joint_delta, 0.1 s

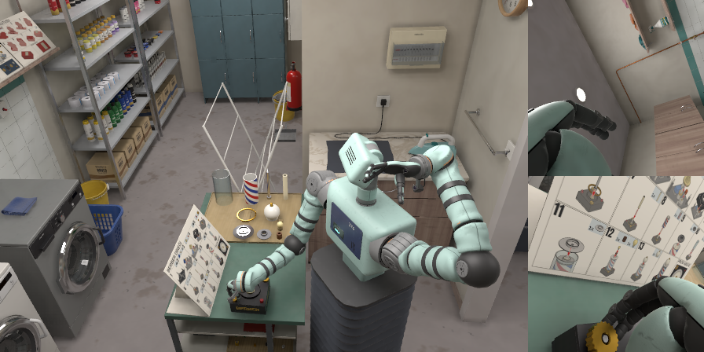R joints 20 3 -17 82 22 -133 144, 438 -227 935, 0 1 -100, 16 -99 -1, 19, tips 5 22 104, 20 55 105, 5 53 104. L joints 160 93 -54 125 138 -133 52, 152 257 1711, 81 55 -21, -58 69 -44, 81, tips 13 10 103, 18 -89 104, 3 -90 105. Torso joints 444. Base. Camera 736 892 2340, -32 -76 -57, -91 42 -6

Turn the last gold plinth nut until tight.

R509481517480488485524487t514516496i498491497m500497499 L499500500500498501499500t500500500i500500500 B500500500
